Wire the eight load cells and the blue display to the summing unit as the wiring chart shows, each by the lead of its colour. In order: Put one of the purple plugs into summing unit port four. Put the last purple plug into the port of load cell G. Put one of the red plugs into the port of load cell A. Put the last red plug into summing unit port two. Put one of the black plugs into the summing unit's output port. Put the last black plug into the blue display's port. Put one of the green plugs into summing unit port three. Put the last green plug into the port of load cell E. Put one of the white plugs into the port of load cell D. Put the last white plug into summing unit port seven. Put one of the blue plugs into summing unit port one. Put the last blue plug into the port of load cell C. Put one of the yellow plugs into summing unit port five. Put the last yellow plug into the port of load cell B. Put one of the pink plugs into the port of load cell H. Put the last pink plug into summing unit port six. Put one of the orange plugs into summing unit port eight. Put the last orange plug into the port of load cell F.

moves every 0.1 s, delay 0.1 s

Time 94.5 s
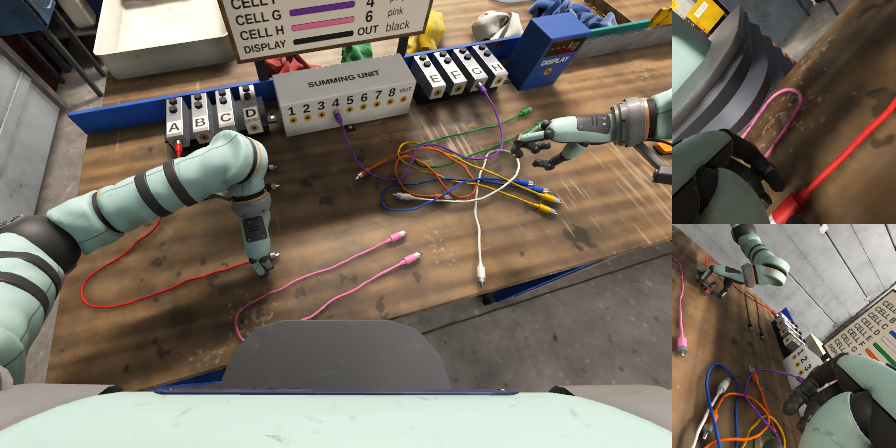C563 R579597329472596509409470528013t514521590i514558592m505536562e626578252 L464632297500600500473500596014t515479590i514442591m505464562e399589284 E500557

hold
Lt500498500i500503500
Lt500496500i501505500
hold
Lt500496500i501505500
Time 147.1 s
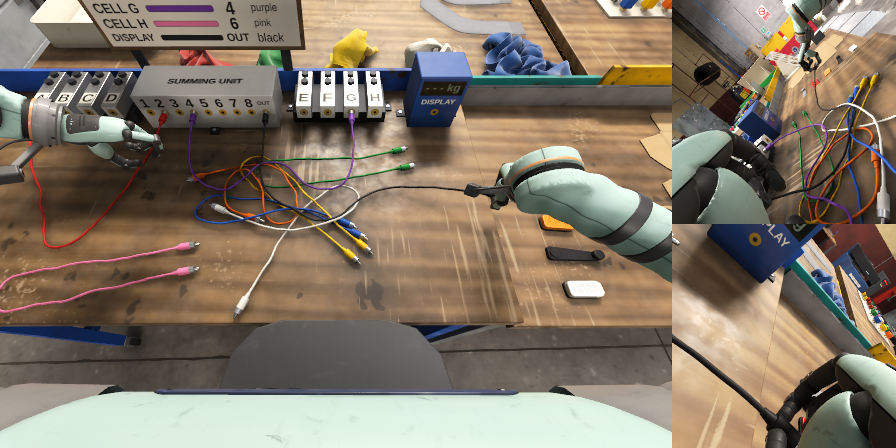C563 R577620325509599496539500592002t515528590i516548592m506538553e623580258 L419598330528595508409530472013t514479590i514442591m505464562e372577252 E500557

B504506519
R500498500 B507511537
B509515551
B511517559
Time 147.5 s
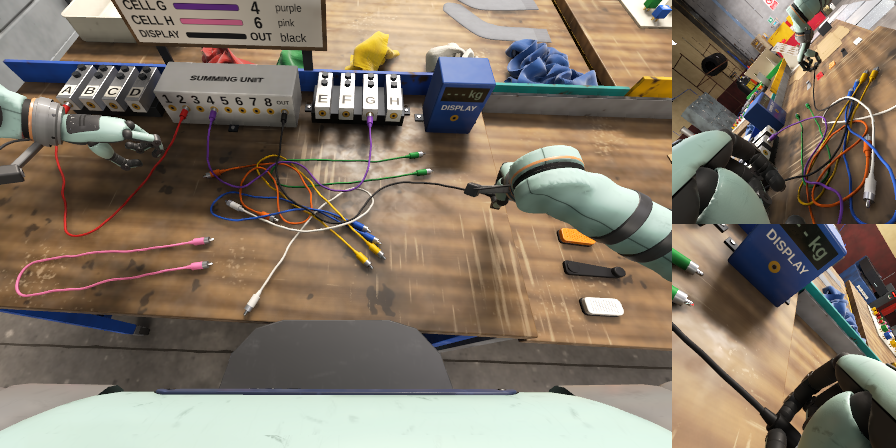C563 R577620325509600496539500592002t515528590i516548592m506538553e624580256 L419597330528596509409529472013t514479590i514442591m505464562e372577255 E500557

B512518559
B510516553
B507512540
B504506523
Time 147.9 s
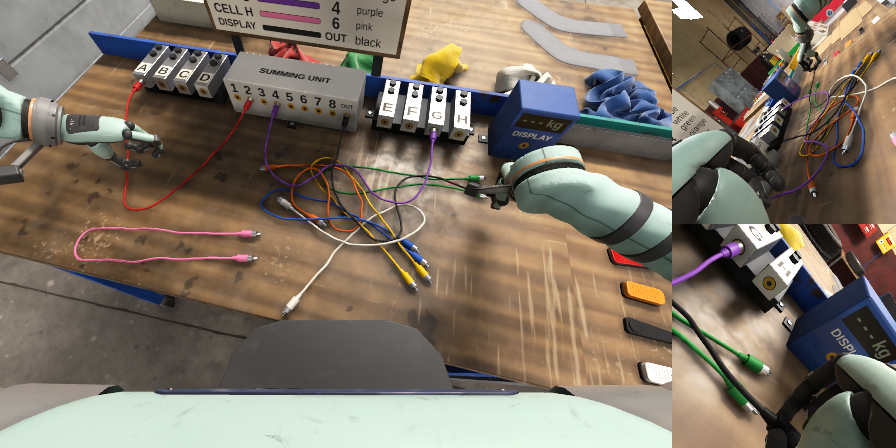C563 R578619324510599496539500592002t515528590i516548592m506538553e626579255 L420598329529595508409530472013t514479590i514442591m505464562e374577253 E500557

hold
hold
hold
hold
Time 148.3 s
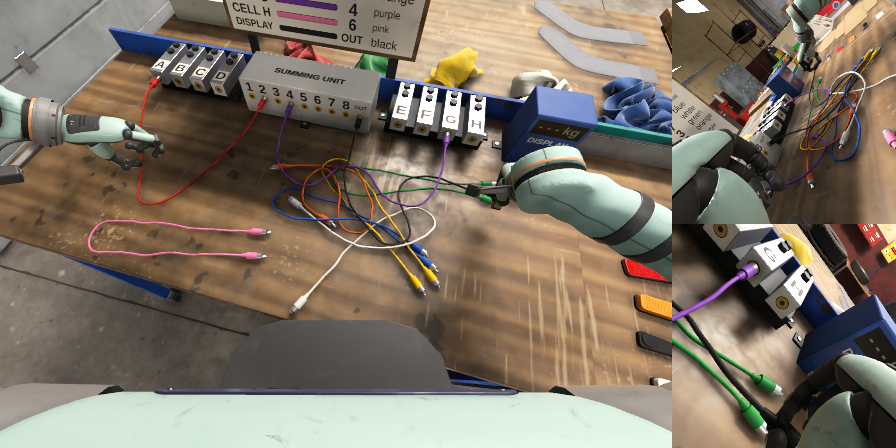C563 R577620325509599496539500592002t515528590i516548592m506538553e623579258 L419598330528596509409530472013t514479590i514442591m505464562e371577252 E500557

hold
hold
hold
hold
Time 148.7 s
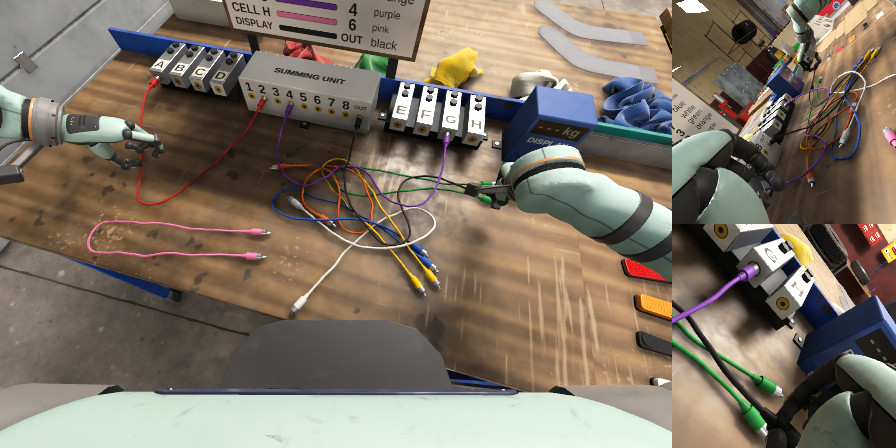C563 R577619325509599496539500592002t515528590i516548592m506538553e624579258 L419598330529595508409530472013t514479590i514442591m505464562e372577252 E500557

hold
hold
hold
hold
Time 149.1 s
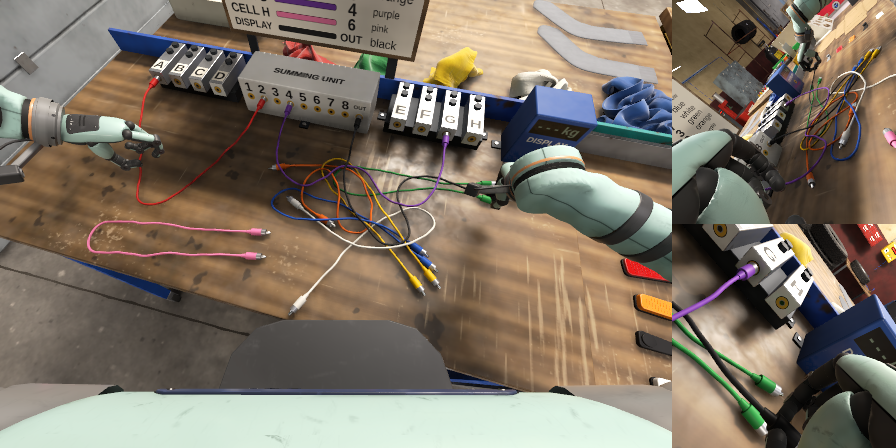C563 R577620325509599496539500592002t515528590i516548592m506538553e623579258 L419598330528595508409530472013t514479590i514442591m505464562e372577252 E500557

hold
R501498499500499500500
R504498499500493500500
R507497499500486500500
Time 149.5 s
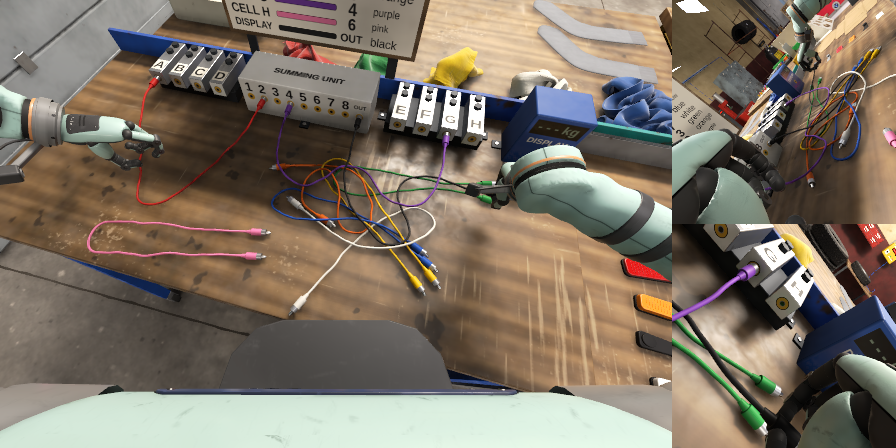C563 R578619325509599496537500593002t515528590i516548592m506538553e624579258 L419598330528595508409530472013t514479590i514442591m505464562e372577252 E500557

R510496499500480499500
R513496499500474499500
R514496500500471500500
R515496500500471500500
